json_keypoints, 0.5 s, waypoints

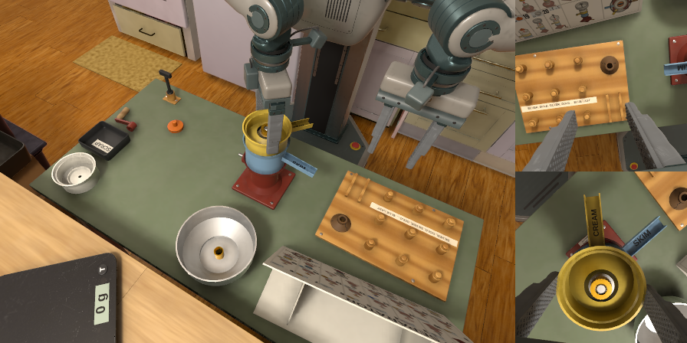R 542 60 205, 0 0 -100, 76 65 0, 105. L 511 311 246, 0 0 -100, 1 -100 0, 63. Base. Camera 970 275 716, -51 -28 -82, -50 87 2
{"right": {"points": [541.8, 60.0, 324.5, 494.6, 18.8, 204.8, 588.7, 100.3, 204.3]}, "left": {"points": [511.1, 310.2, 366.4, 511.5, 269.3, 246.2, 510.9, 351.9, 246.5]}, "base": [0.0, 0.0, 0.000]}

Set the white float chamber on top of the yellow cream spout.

{"right": {"points": [542.7, 57.4, 340.5, 491.2, 12.6, 220.3, 595.0, 102.7, 220.8]}, "left": {"points": [510.6, 310.6, 366.4, 511.8, 269.1, 246.5, 510.6, 351.6, 246.3]}, "base": [0.0, -0.2, 0.001]}
